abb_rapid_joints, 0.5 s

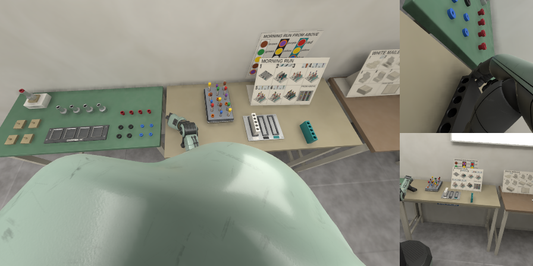R joints -39 -5 106 17 -55 -66, 448 343 21, 51 3 -86, -1 100 2, 115, tips 19 -16 146, 27 132 146, 5 129 148, -16 125 146. Torso joints 745. Base. Camera 85 27 853, 39 19 -90, 44 -90 0
MoveAbsJ [-38.6,-5.0,105.5,16.6,-55.4,-65.9], vmax, fine, tool0;
g_MoveTo 115.2;
Set_thumb [19.1,-16.4,145.5];
Set_index [27.0,131.7,145.8];
Set_middle [5.2,129.5,147.7];
Set_ring [-16.0,125.4,145.7];
Set_torso [744.6];
Set_base [0.0,0.0,0.0];

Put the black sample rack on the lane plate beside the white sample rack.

MoveAbsJ [-37.3,-2.8,111.3,16.2,-66.2,-59.6], vmax, fine, tool0;
g_MoveTo 112.5;
Set_thumb [19.9,0.5,149.6];
Set_index [27.1,119.7,149.7];
Set_middle [5.1,123.0,148.6];
